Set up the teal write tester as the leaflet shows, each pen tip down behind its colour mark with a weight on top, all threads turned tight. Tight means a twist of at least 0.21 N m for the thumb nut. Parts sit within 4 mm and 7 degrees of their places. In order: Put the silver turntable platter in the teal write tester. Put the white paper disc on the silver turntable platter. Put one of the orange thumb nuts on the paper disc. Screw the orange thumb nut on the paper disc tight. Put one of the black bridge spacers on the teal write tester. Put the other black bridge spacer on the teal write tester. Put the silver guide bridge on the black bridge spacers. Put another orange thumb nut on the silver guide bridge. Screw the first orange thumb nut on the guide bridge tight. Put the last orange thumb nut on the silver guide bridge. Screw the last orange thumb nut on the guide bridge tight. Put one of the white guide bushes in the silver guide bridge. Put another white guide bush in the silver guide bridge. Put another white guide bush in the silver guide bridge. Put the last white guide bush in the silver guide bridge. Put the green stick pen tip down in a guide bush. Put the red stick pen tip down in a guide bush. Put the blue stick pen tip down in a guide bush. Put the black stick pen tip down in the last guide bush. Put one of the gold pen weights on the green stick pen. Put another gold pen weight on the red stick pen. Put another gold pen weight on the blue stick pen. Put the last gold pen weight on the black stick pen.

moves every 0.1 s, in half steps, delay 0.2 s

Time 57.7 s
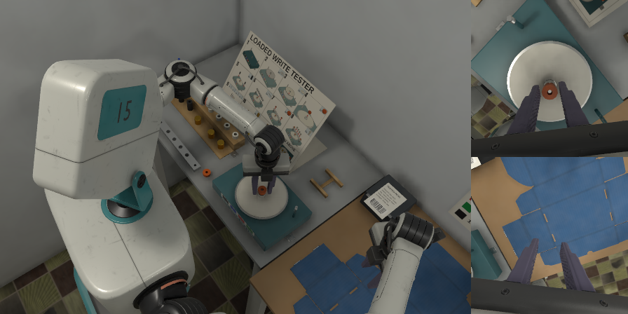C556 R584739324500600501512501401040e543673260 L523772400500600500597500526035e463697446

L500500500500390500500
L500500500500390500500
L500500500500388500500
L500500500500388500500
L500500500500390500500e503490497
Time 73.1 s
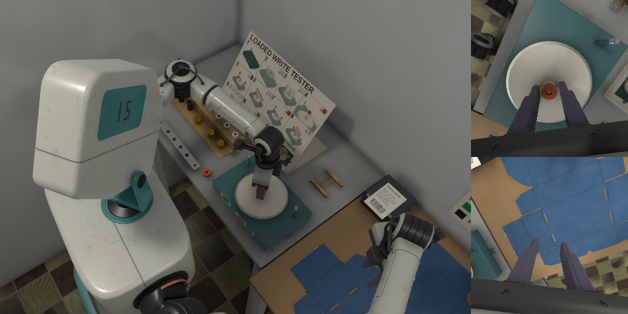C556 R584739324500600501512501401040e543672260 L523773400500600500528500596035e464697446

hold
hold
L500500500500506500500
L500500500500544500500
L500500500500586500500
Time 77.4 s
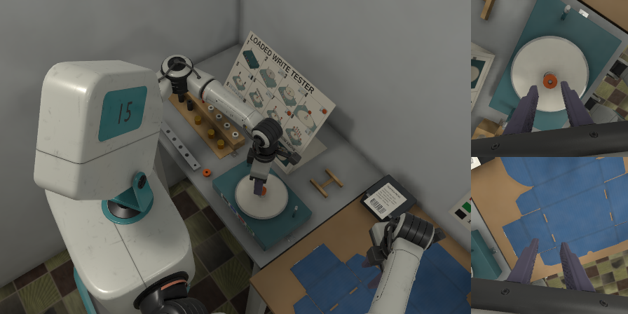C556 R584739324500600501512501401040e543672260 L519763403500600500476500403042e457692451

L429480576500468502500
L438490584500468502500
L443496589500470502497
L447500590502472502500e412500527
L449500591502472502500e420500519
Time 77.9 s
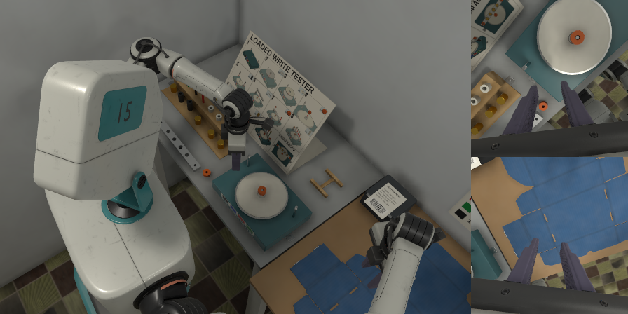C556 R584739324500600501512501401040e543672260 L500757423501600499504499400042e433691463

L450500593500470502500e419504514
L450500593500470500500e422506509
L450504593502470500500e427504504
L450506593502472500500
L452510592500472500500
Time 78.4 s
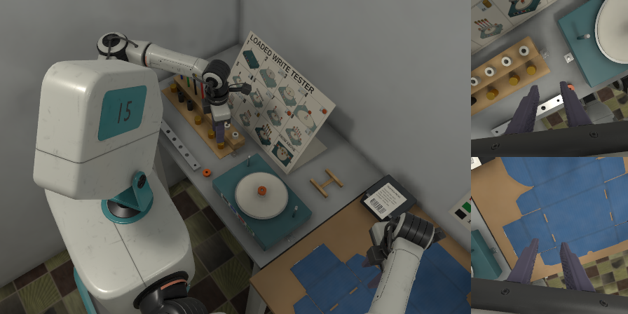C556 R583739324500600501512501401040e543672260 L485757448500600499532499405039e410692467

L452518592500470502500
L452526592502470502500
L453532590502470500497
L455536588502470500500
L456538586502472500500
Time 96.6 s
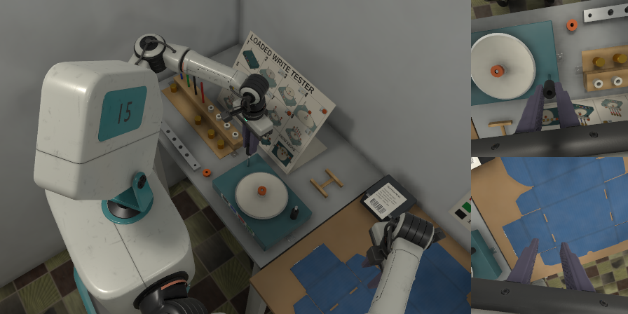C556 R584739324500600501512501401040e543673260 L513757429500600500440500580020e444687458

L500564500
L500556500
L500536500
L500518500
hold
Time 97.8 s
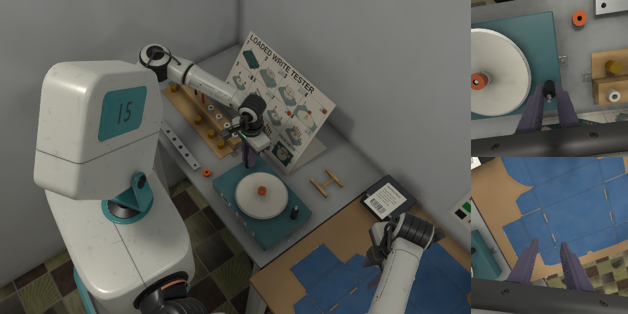C556 R584739324500600501512501401040e543673260 L513774429501600500440500580020e445695459

hold
hold
L500490500
L500476500500502500500
L500452500500504500500e500474498
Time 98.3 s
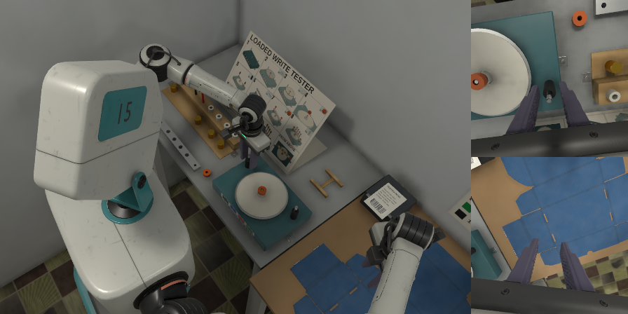C556 R584739324500600501512501401040e543673260 L513773429501600500440500580036e445694459

L500434500500508500500e498464498
L500422500500520500500e497462497
L498422502500530500500
L486434507500536502500
L475450511500536502503
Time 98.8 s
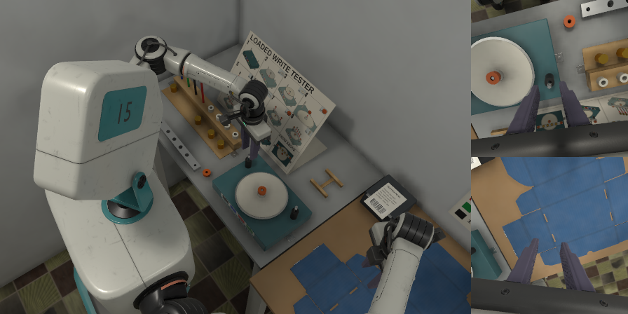C556 R584739324500600501512501401040e543673260 L513756429501600500452500588036e444686458

L459468517500536500500
L448480523500536500500
L438490527500536500500
L434494528500536502500
L430498529500536502500
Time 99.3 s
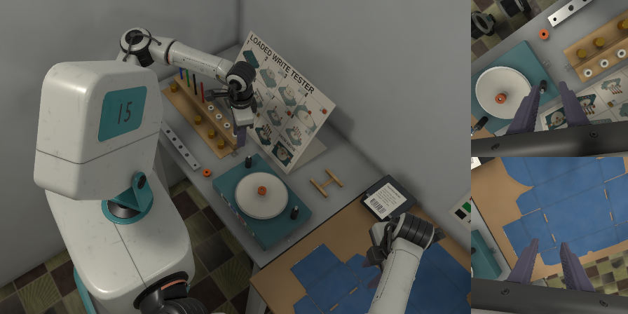C556 R584739324500600501512501401040e543673260 L501747434501600500485500599039e431684463

L429500531500536500500
L429504531500536500500
L432508530500536502500
L436516528500536502500
L441524525500536502503
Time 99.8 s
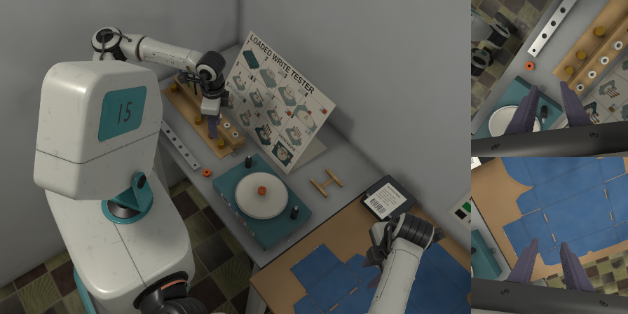C556 R583739324500600501512501401040e543673260 L482748442501600500520500598039e411688466

L443534524500536502500
L448544523500536502500
L452552522500536500500
L454556520502536500500
L455560518502536500500
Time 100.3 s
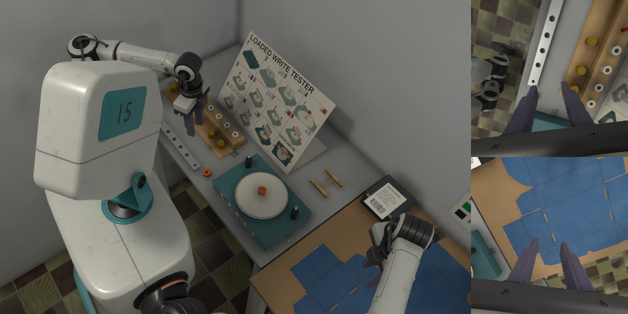C556 R584739324500600501512501401040e543673260 L467758449501600500552500586042e393694465

L457560517500536500500
L459560517500534500500
L463554516500530500500
L473540512500524500500
L484524509500514500500
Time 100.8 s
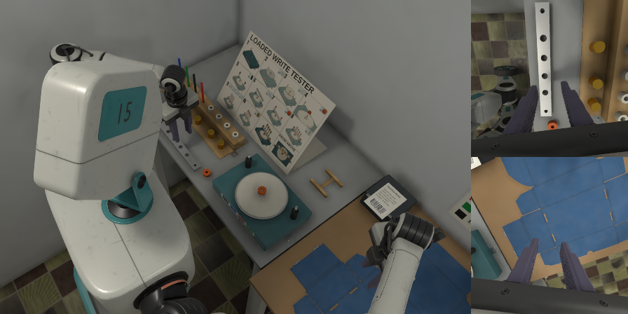C556 R584739324500600501512501401040e543673260 L456774454500600500576500565042e381698461

L491512504500506500500
hold
hold
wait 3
L502498500
hold
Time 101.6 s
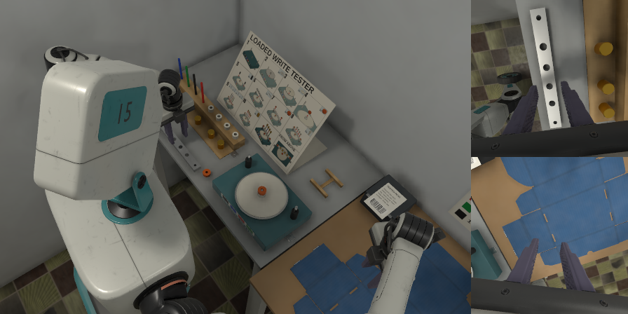C556 R584739324500600501512501401040e543673260 L453777455501600500581500559042e379699460

hold
hold
L500508500
L500516498
L498532498502500502500
L498544498
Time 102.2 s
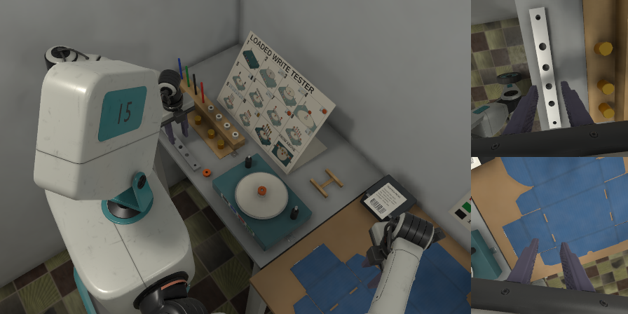C556 R584739324500600501512501401040e543673260 L453779455501600500581500559042e379699460

L498544498
L498538500
L500526500
L500514500
L500506500
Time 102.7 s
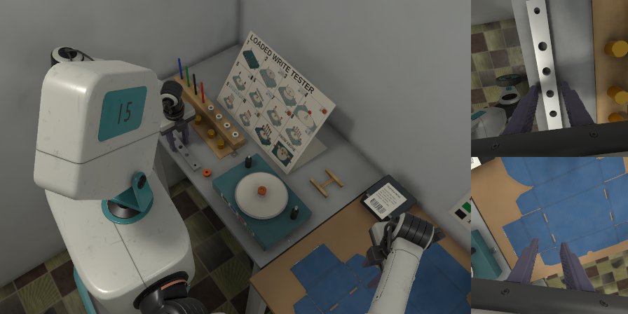C556 R584739324500600501512501401040e543673260 L453789454500600500581500559042e382701461

hold
hold
L500500500500500500460
L500500500500500500460
L500500500500500500460
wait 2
L500500500500500500473
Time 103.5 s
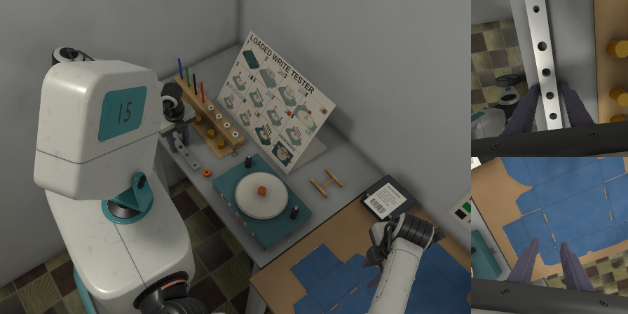C556 R584739324500600501512501401040e543673260 L453790454500600500581500559036e382701461

hold
hold
L500488500
L502474498
L517452489e509488504
L533432481e526484512
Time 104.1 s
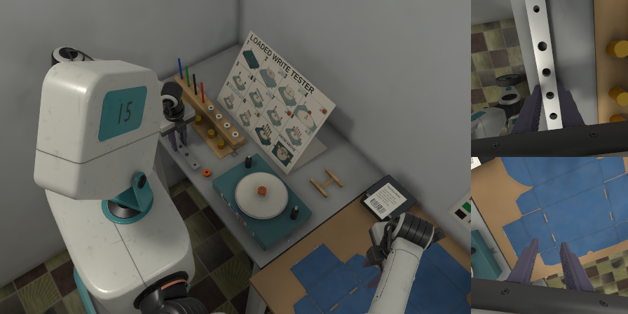C556 R584739324500600501512501401040e543673260 L453787454500600500581500559027e381700461

Re500502500 L554426469e551482518
L569432460
L580442455
L585454450
L590466447
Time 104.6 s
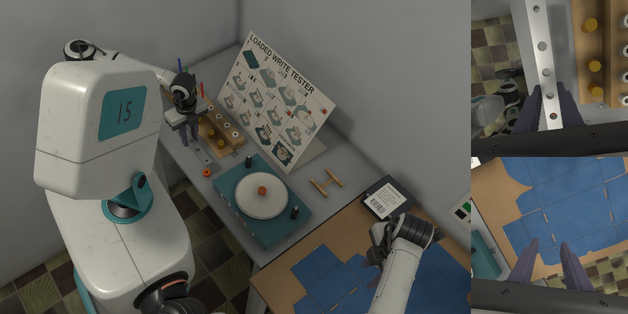C556 R584739324500600501512501401040e543673260 L469770445499600500581500559027e397696466

L591474445e611480499
L593476445e609476490
L592474447
L592474447
L593476445
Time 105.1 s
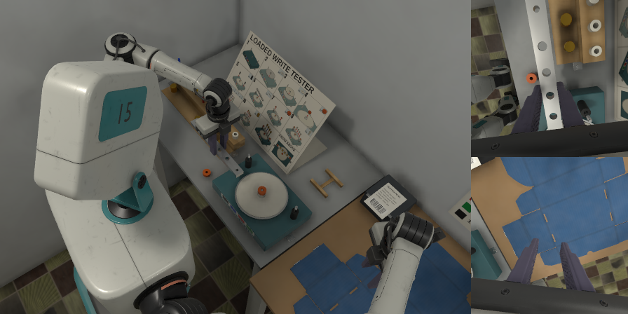C556 R584739324500600501512500401040e543673260 L493762431499600500580501559027e427690465

L593476445
L592476447
L592478447
L593480445
L590486447
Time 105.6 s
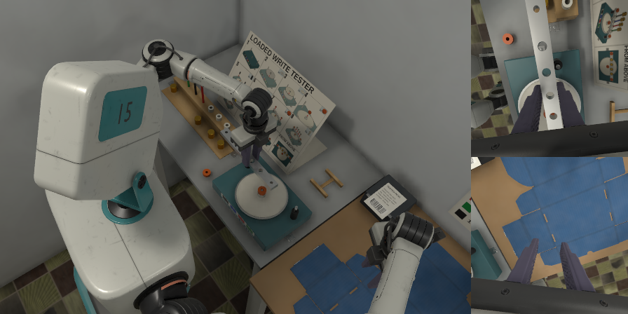C556 R584739324500600500512500401040e543673260 L519756416499600500580501559027e454688453

L583492451
L561496465
L539498480
L518500494
L504500499
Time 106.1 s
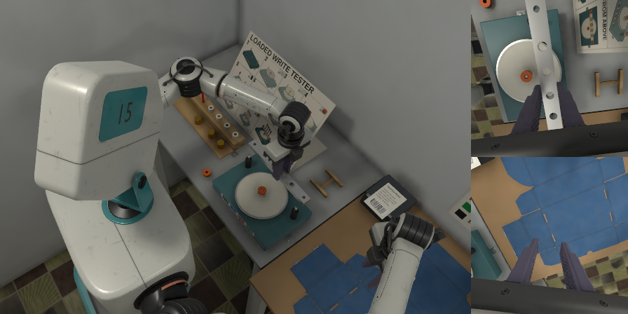C556 R584739324500600501512501401040e543673260 L538754404499600500581501559027e471688437

hold
hold
hold
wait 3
L492504500
L482510498
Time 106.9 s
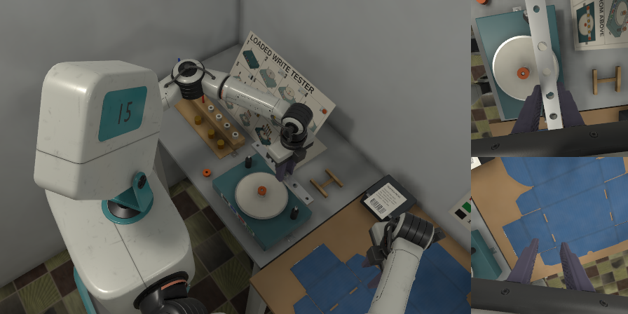C556 R584739324500600501512501401040e543673260 L538754404500600500581500559027e471688437

L472520496
L468528495
L478532497500498502500
L492530498
L498522500500500500500
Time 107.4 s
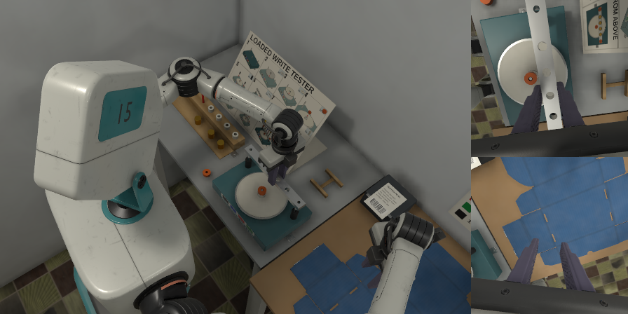C556 R584739324500600501512501401040e543673260 L532761403500600500580500560027e468691441

L500514500
L500504500
L500500500
hold
hold
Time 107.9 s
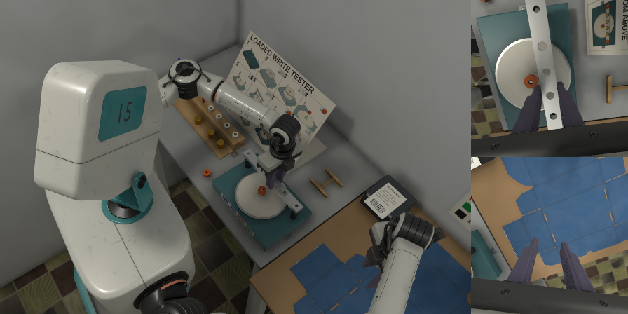C556 R584739324500600501512501401040e543673260 L532764403500600500580500560027e468692441

L500502500e500492498
L500506500
L500512500
L500518500
L500522500
L500526500
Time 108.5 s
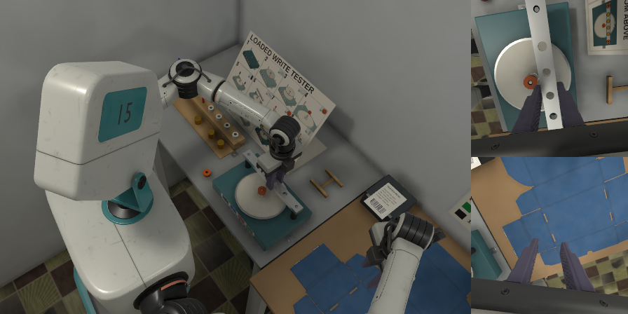C556 R583739324500600501512501401040e543673260 L532765403500600500580500560027e468692441

hold
L500528500
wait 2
L502516500
L504506501
L503504503500498500500
L501500504
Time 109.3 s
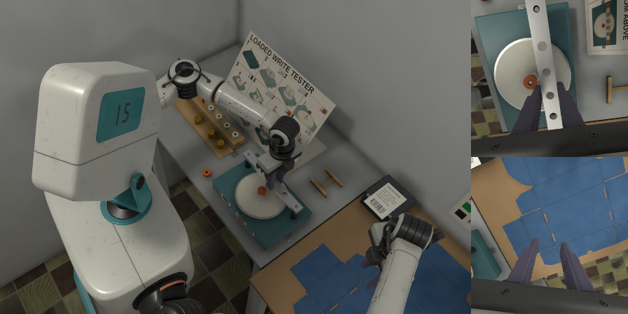C556 R583739324500600501512501401040e543673260 L532765403500600500580500560027e468692441

L499496506
L497496505500500500500
L495498503
L494498501502502500500
L494498499
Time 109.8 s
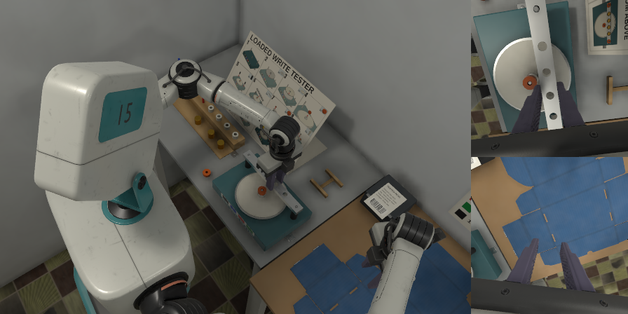C556 R584739324500600501512501401040e543673260 L532766403500600499580500560027e468692442

L495498497502498502500
L497498495
L499498496500498502500
L501498494
L503498495
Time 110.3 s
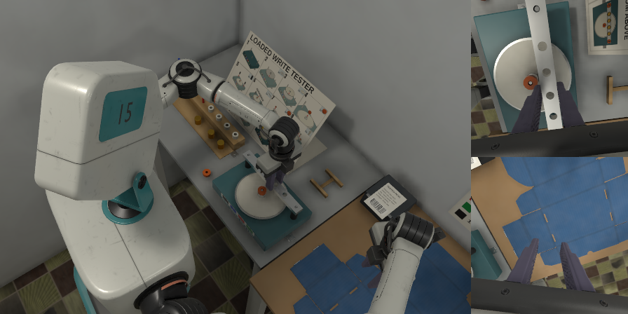C556 R584739324500600501512501401040e543673260 L532766403500600501580500560027e468692441

L504498499500500500500
L504498501500502500500
L504498501
L503498503500500500500
L502504502
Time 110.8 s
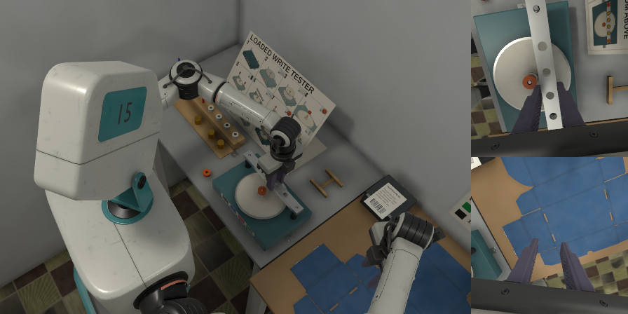C556 R583739324500600501512501401040e543673260 L533766403499600500580500560027e468692440

L500510502
L500514502
L498512500
L498506500
hold
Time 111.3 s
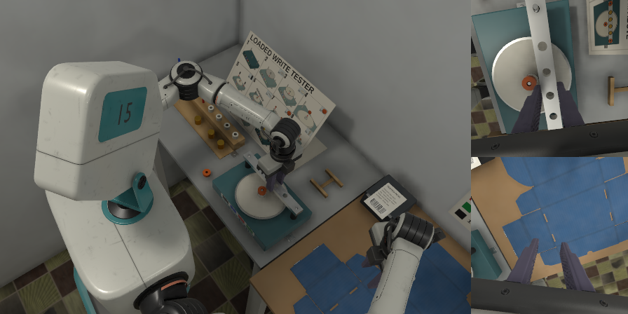C556 R584739324500600501512501401040e543673260 L533768403499600500580500560027e468694441

L498500500500500500500
hold
hold
L500502500500500500517
hold
hold
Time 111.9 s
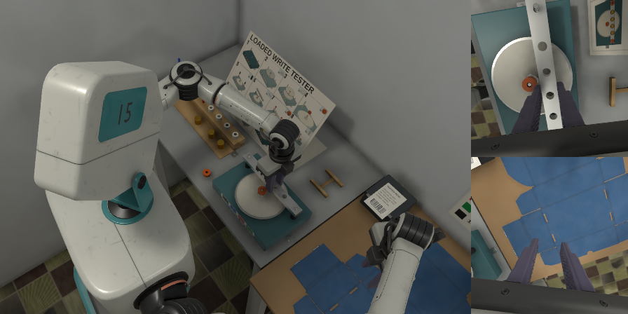C556 R584739324500600501512501401040e543673260 L532769403500600500580500560027e468694441

hold
hold
hold
L500488500
L500474502
L490454506500494500500
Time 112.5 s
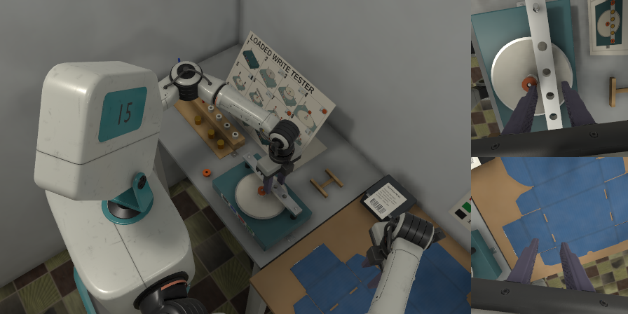C556 R584739324500600501512501401040e543673260 L532769403500600500580500560044e468693441

L473442512500488500500
L441458525500484500500
L413484538500480500500
L400498545500476502500
L398504544500476502500
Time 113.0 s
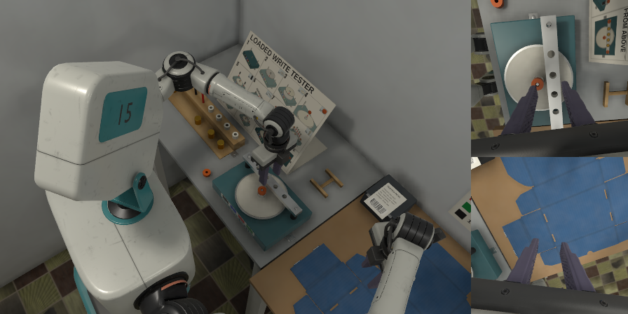C556 R584739324500600501512501401040e543673260 L523758407500600501574499567044e458688450

L400516543500476502500
L402530543500476502497
L409548541500476502500
L418562535500476502500e420522527
L427572531500476502500
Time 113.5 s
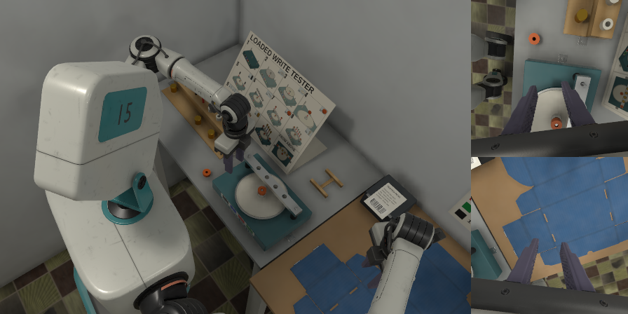C556 R584739324500600501512501401040e543673260 L496762419501600500557500582042e432691463

L437570527500478502500
L452554520500486500500
L470534514500492500500
L487516505
hold
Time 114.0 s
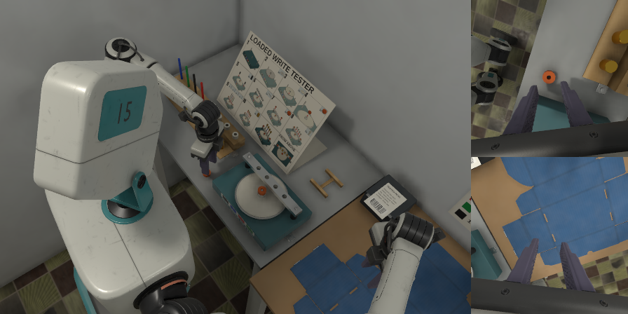C556 R583739324500600501512501401040e543673260 L479779426500600500541500591041e417697467

hold
hold
hold
L502510502500498500500
L502522502
L500536500
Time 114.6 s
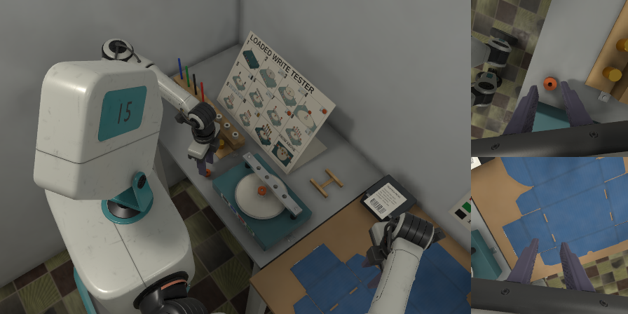C556 R584739324500600501512501401040e543673260 L478780426500600500540500592041e417698467

L500542500
L500534500
L500520500
L500508500
hold
